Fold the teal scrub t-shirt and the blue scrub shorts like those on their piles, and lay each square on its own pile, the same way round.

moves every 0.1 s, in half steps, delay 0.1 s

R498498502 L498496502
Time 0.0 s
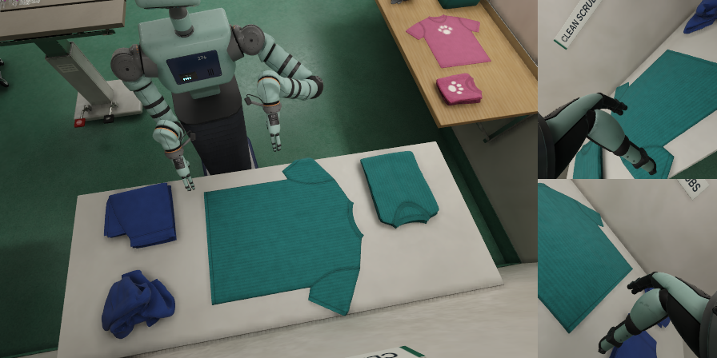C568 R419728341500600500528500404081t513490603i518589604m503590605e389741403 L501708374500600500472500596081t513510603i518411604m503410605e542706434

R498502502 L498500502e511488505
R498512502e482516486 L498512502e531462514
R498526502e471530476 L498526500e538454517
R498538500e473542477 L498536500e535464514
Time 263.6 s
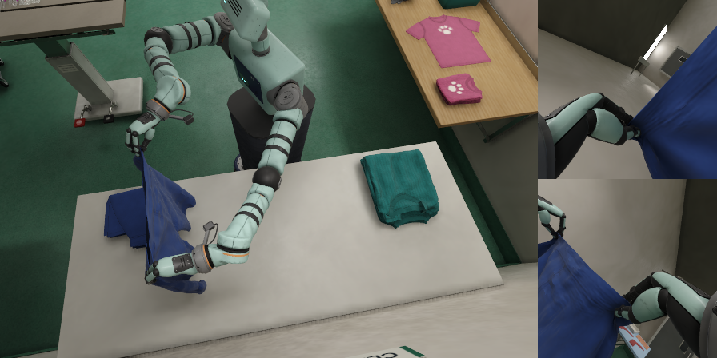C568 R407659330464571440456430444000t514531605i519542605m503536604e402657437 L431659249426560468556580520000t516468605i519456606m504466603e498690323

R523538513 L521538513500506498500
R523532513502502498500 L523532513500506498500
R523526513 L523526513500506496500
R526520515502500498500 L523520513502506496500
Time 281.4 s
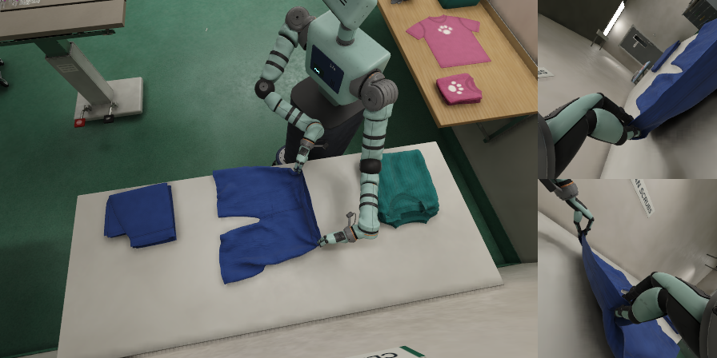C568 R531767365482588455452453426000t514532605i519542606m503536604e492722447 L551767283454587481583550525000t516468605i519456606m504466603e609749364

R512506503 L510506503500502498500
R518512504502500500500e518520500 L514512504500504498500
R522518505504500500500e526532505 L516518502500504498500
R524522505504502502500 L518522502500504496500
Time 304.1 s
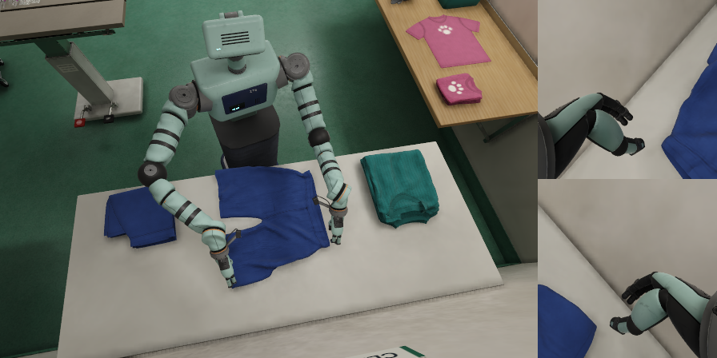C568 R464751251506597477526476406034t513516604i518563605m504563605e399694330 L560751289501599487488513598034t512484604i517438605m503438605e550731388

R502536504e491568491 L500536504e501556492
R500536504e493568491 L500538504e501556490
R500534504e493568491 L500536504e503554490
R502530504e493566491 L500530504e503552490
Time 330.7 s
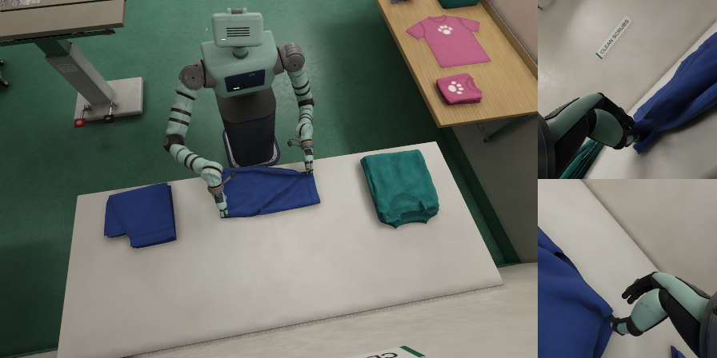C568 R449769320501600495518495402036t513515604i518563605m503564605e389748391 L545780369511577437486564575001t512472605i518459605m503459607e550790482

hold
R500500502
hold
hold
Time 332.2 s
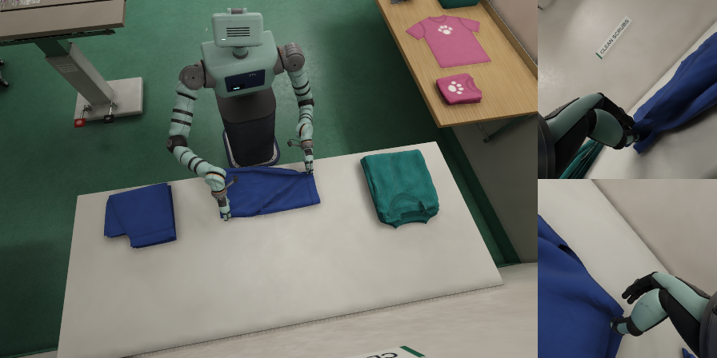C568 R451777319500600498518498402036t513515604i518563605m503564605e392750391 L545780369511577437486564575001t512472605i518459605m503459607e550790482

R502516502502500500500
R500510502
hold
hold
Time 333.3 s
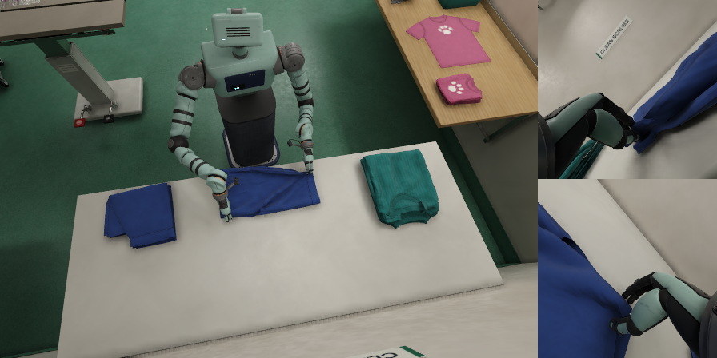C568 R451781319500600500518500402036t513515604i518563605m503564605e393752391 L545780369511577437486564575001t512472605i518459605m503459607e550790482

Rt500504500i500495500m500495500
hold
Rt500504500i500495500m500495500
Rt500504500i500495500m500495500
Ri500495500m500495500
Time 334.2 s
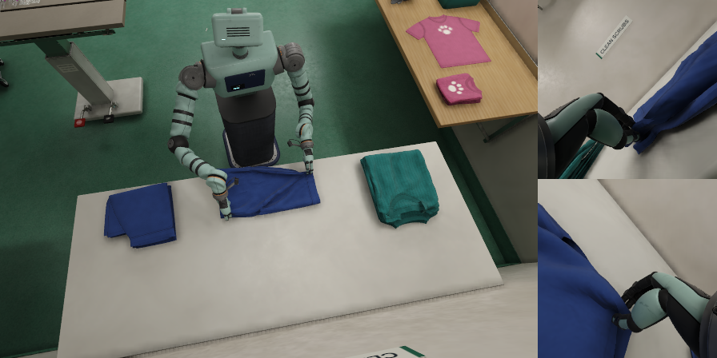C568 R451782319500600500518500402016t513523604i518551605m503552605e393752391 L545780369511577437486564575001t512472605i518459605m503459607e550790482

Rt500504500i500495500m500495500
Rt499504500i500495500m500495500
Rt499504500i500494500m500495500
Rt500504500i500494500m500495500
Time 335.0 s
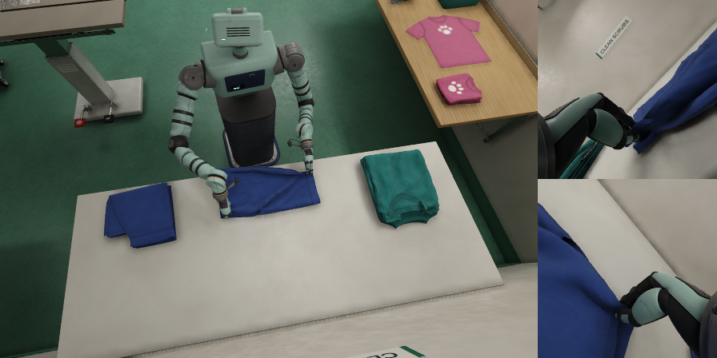C568 R451781319500600500518500402000t512529605i518541605m503541606e393752391 L545780369511577437486564575001t512472605i518459605m503459607e550790482

Rt501509497i499495498m501496498
Rt503525489i497484492m501490494
Rt506538478i496475485m502485490
Rt507541474i495473483m501484490
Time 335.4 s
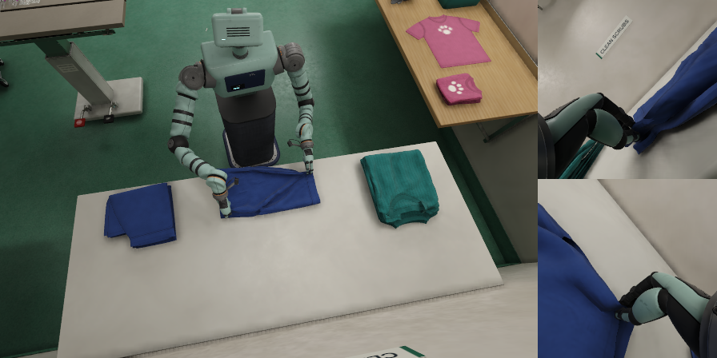C568 R451781319500600500518500402000t512530605i518541605m504540606e393752391 L545780369511577437486564575001t512472605i518459605m503459607e550790482

hold
hold
Ri495474483
Rt508541475
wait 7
R498492502502500500500
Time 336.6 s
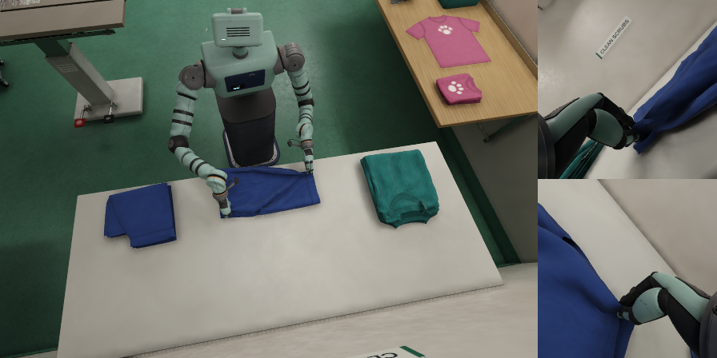C568 R451781319500600500518500402000t511531605i518540605m503539606e393752391 L545780369511577437486564575001t512472605i518459605m503459607e550790482

R498486500
R497482496502500500500
R495480495504500500500
R493482493504500500500
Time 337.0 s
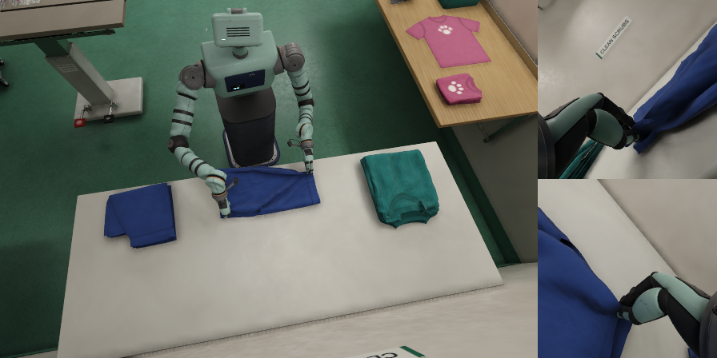C568 R451780318500600501518501402000t511531605i518540605m503539606e393750391 L545780369511577437486564575001t512472605i518459605m503459607e550790482

R491486493506500501500
R489490493508500501500
R489494491508500501500
R487496490508500503500
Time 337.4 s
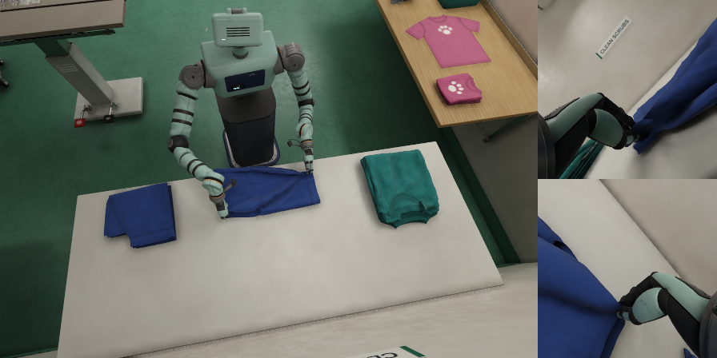C568 R449777316499600506518506402000t511531605i518540605m503539606e394747389 L545780369511577437486564575001t512472605i518459605m503459607e550790482

R485498490510500503500
R485500490508500501500
R485502492508500501500
R487502494506500501500
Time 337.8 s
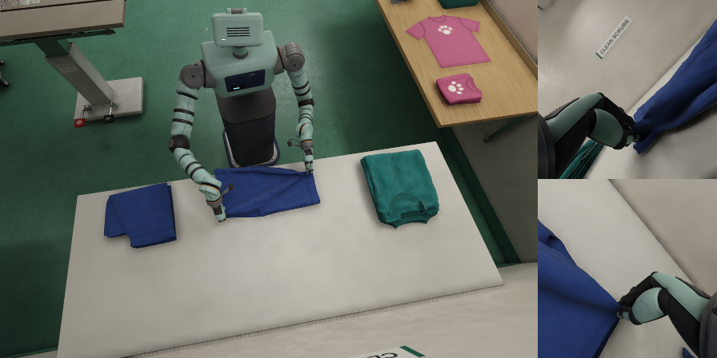C568 R446778314498599513518513403000t511532605i518540605m503539606e396745388 L545780369511577437486564575001t512472605i518459605m503459607e550790482

R490500497504500502500
R494498499
hold
hold
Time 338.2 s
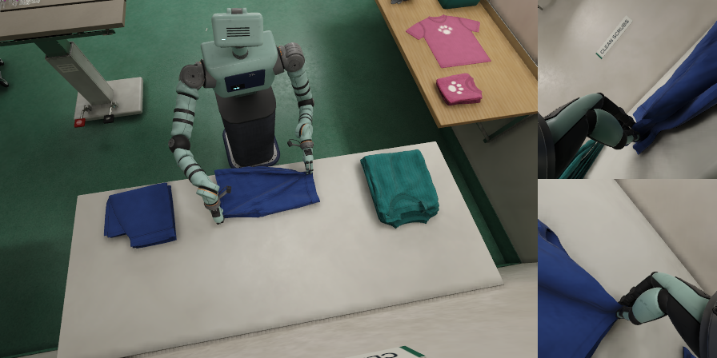C568 R444778313497599517518517403000t511532605i518540605m503539606e397744387 L545780369511577437486564575001t512472605i518459605m503459607e549790482

R500498504502500500500 L502496504
R500500504 L501496506
R502502504504500500500 L501498508502500498500
R501504506506500501500 L501498510504500498500
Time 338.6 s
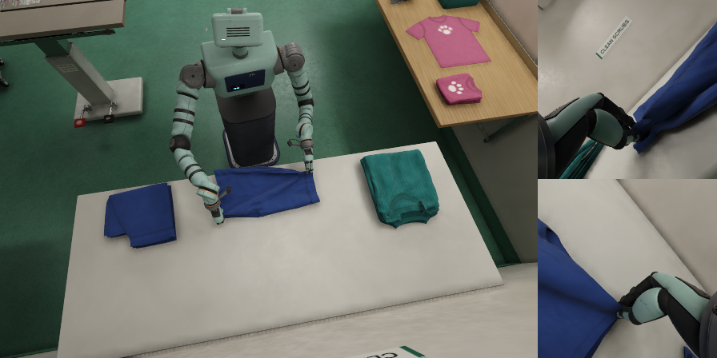C568 R444779313497598519518519403000t511532605i518540605m503539606e398744387 L545780370511577437486564576001t512472605i518459605m503459607e550790482

R501504506506500503500 L501498510504500500500
R501504506504500502500 L501498510
R501502506504500500500 L501498510502500500500
R501500506
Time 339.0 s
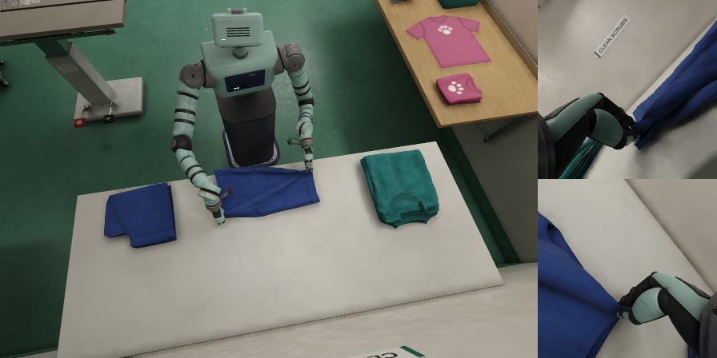C568 R445781314496597523517523404000t511532605i518540605m503539606e400743386 L545780372511578439486562577001t512472605i518459605m503459607e550790483

R500498504 L499496506
L500496504
hold
hold
Rt507540476m502485490 Lt506460477i497526484m502516490
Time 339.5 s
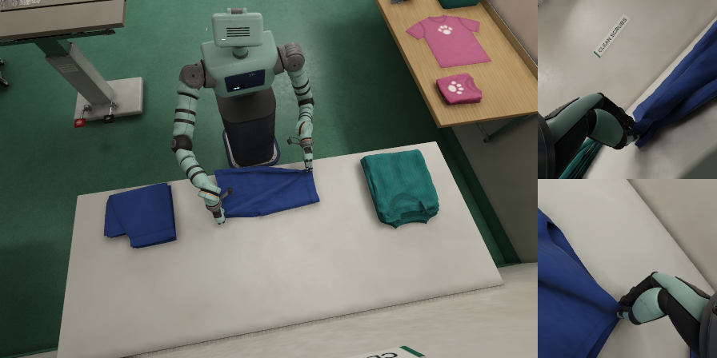C568 R445781314496597523517524404000t511532605i518540605m503539606e400744386 L545780372511579439486562577001t512472605i518459605m503459607e550790483

Rt505529485i497484490m501494494 Lt504470486i498516491m501508494
Rt502504497i499505499m500512500 Lt501494497i500495499m500489500
Rt501486500i500519501m500518500 Lt500511500i500478501m501482499
Rt502482500i500522500m499521500 Lt500515500i499481500m501480499
Rt501482501i499520500m499516499 Lt500517501i499481499m501484499
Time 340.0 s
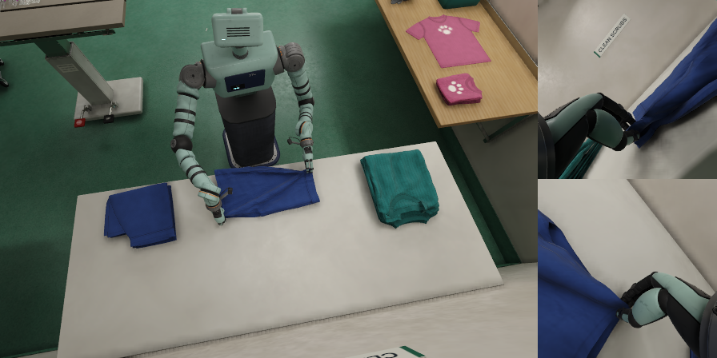C568 R445781314496597523517524404011t512528604i518551605m504552606e400744386 L545780372511579439486562577015t513474604i518447606m503447606e550790483

Rt500492500i499508500m500507499 Lt500508500i500493499m500492499
Rt500498500 Lt500502500i500498500m500498500
hold
Ri500499500
hold
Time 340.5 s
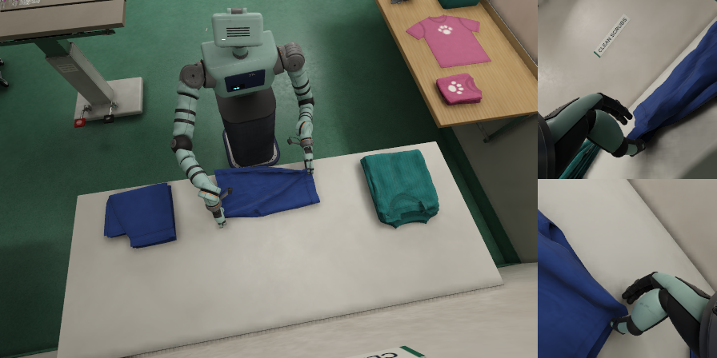C568 R445781314496597523517524404034t513516604i517563605m504563605e400744386 L545780372511579439486562577037t512486604i517436605m503436605e550790483

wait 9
R502482502 L500484502506500501500
R502466502 L500470502512500501500
R502458502 L500462502518498504500
R503456504 L498458504520500504500e508486447
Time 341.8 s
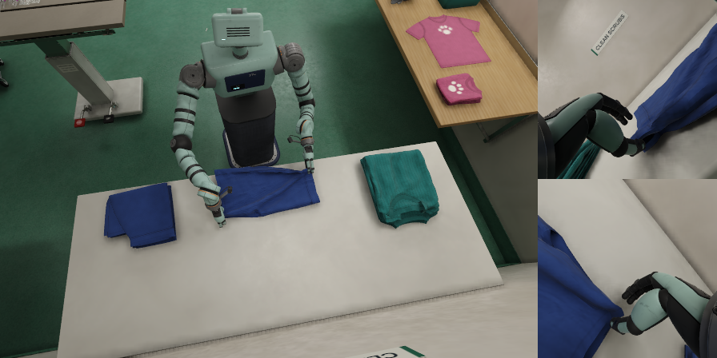C568 R445777314496597523517524404034t513516604i517563605m504563605e400742386 L545776372510582444485557581037t512486604i517436605m503436605e551789480

R507462509502502500500 L496464503522502503500e509482445
R510472513 L494472501526504503500
R513478522500502500500 L488476499526506503500
R516480532500504500500 L480480496526506503500
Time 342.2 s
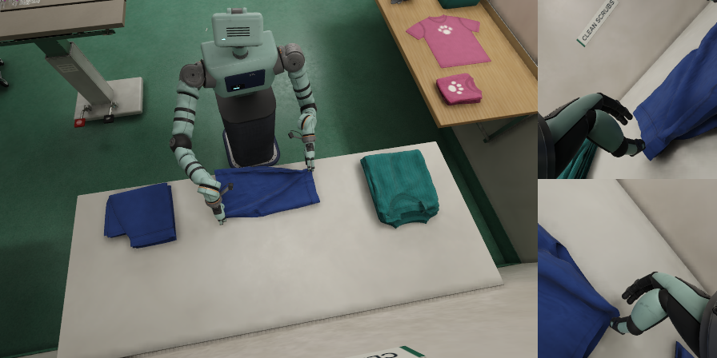C568 R447770316496597524516524404034t513516604i517563605m504563605e401739385 L544770373507591460486541590037t512486604i517436605m503436605e552786469

R521482543502504500500 L474482495526506503500
R524486551502504500500 L471482492526504503500
R529488562502504500500 L465484490526504501500
R532488568e490502503 L457486489526506501500e479470441
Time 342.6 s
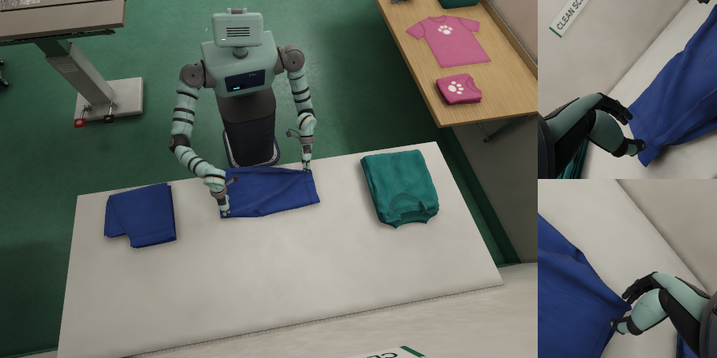C568 R453767327496597524513525404034t513516604i517563605m504563605e398741386 L536767371503598481489520597037t512485604i517436605m503436605e545781452

R535488577502504500500e490500503 L453488486524506503500e493466445
R538490585 L451490486524506503500e492462447
R538492585502504500500 L451492486524506503500e492462451
R535494581 L453492486520504502500e497462457
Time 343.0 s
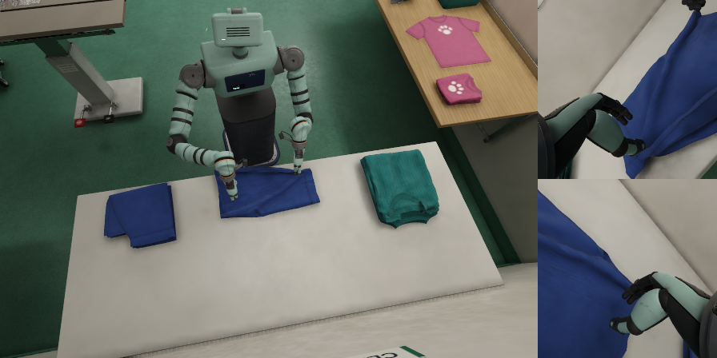C568 R460765343497597524511525404034t513516604i517563605m504563605e396742387 L527765368501600497493503600037t512485604i517436605m504436605e544775443

R530496568 L459494489516504502500e502468466
R524496553502502498500 L471496492512504501500e497478475
R512496532 L484496496
R505496511502500500500
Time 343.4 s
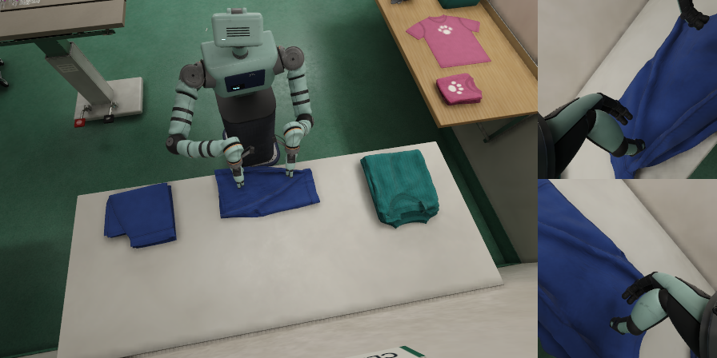C568 R466765356498597525509525404034t513516604i517563605m504563605e396740386 L519765366500600509496491600037t512485604i517436605m503436605e542768435

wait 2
R500496502
hold
R500498504 L500500502502500500500
R503502510502502500500 L500504502506500501500
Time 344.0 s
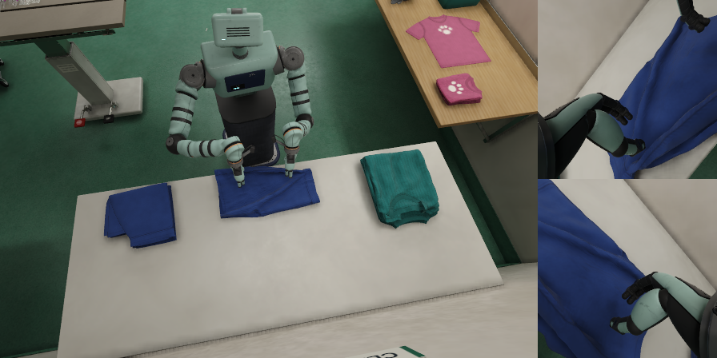C568 R466765356497597526509526404034t513516604i517563605m504563605e396740386 L519765366500600508496492600037t512485604i517436605m503436605e542768435

R506508515504504500500 L498506502508500501500
R506510519504504500500 L496510502512502499500e505488493
R506514521504504500500 L496514500514502500500e511484489
R508518521504506498500 L496516502516502500500e511484489
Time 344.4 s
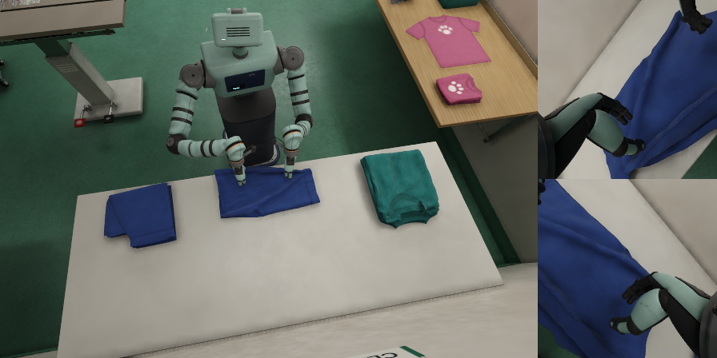C568 R467768359498596528506528404034t513516604i517563605m504563605e396740386 L518768366500599517497483599037t512485604i517436605m503436605e543766433

R508520519506506499500 L496520502518502500500e505488491
R506520519506506501500 L496522500516502502500
R504524517506506501500 L498522502514502502500
R503526512504504500500 L496524503512502499500
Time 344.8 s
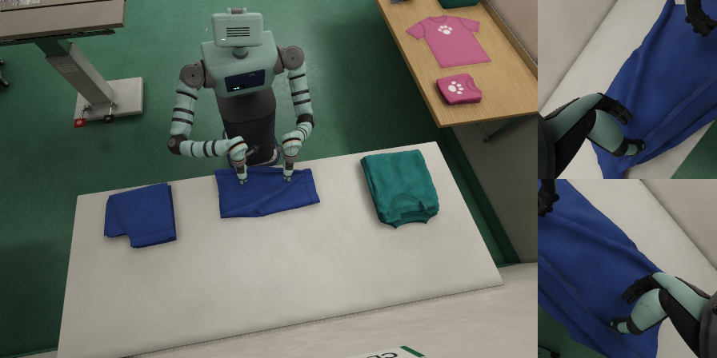C568 R468772363499595532503532405034t513516604i517563605m504563605e397742386 L517773366499596528498472596037t512485604i517436605m503436605e543764432

R503528510502502500500 L496528503508502499500
R503528510 L496530503
R503522512 L495522507
R502510514 L497508512
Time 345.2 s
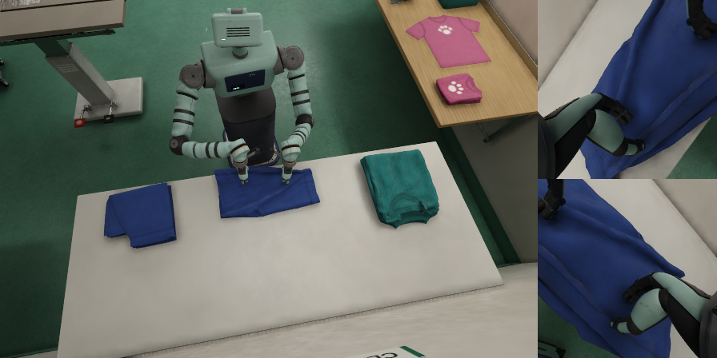C568 R469780365500594534501534406034t513516604i517563605m504563605e397747388 L516780366500594534500466594037t512485604i517436605m504436605e542766433

R500500520 L500500518
R499498528e498508504 L501498526
R498496534e498506504 L500496532
R497496538 L500496534e525504513
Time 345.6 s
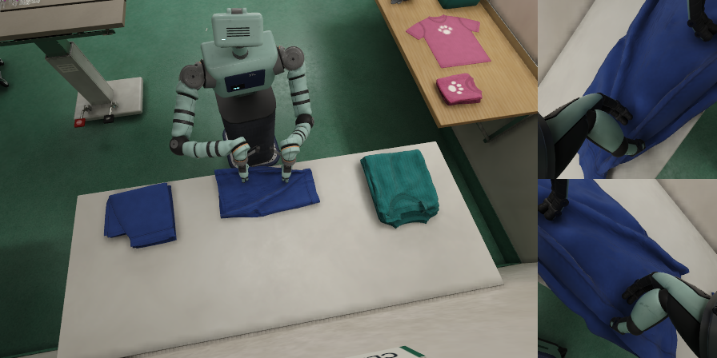C568 R469781369500594534501534406034t513516604i517563605m504563605e397747389 L516781369500594534500466594037t512485604i517436605m503436605e542768435

R497496540 L500496536e541494511
R497498538 L500496536e545492511
R498498536 L500496534e543488511
R498496536 L500498534e543486511
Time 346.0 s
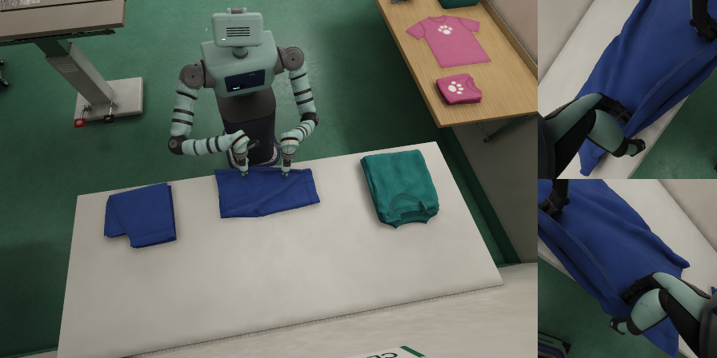C568 R469781377500594534501534406034t513516604i517563605m504563605e395747389 L516781377500594533500467594037t512485604i517436605m503436605e550768438

R498496534 L500496532e539486511
R499496528 L501496528e531488508
R500488520 L499488524e528480501
R500476514 L498474518e529470493
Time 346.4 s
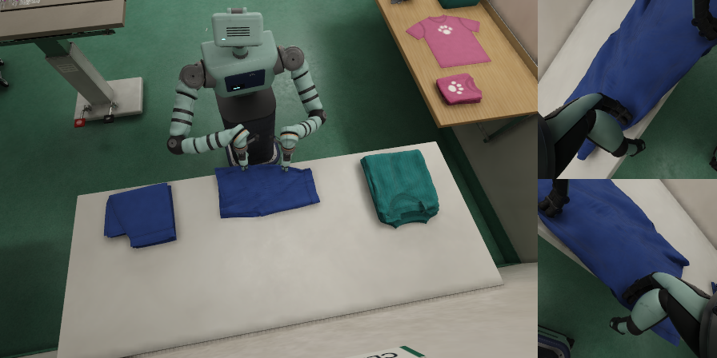C568 R468781385500594534501534406034t513516604i517563605m504563605e395745388 L516781384500594534500466594037t512485604i517436605m503436605e561764441

R501468510500498500500 L501466512500500502500e521472490
R499468506496494500500 L503468508496502502500
R500470500494492499500 L506470503494504501500
R503470494492490499500 L508470499492506501500
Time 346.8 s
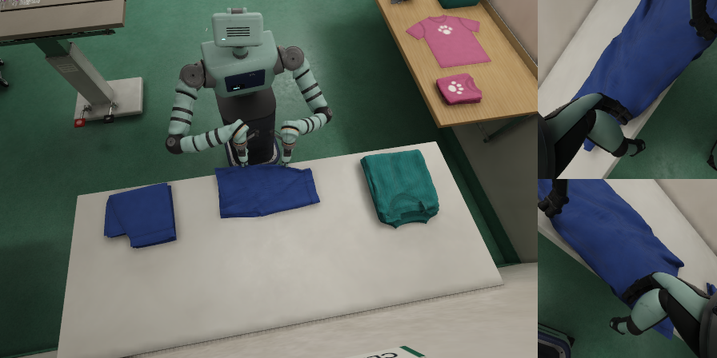C568 R468775386499595532504532405034t513516604i517563605m504563605e395739386 L516775386500595532501468595037t512485604i517436605m503436605e565759440

R505472491492490499500 L513472495492506499500
R505474489492488499500 L517474492492506499500
R506476485490488499500 L520476488492504501500
R508480483492490499500 L520480486492504501500e494510503
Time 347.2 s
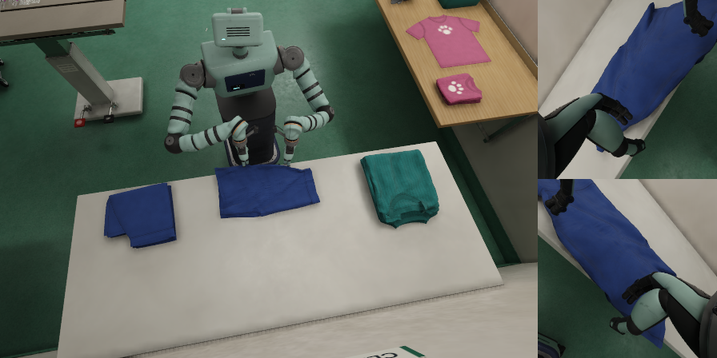C568 R469770384497596527511527404034t513516604i517563605m504563605e395737385 L519770385501596526505474596037t512485604i517436605m503436605e566758440

R508482483494492499500 L518482486492504499500e490510501
R506486485494494499500 L513486490494504499500
R503490490 L509490493
L504494498
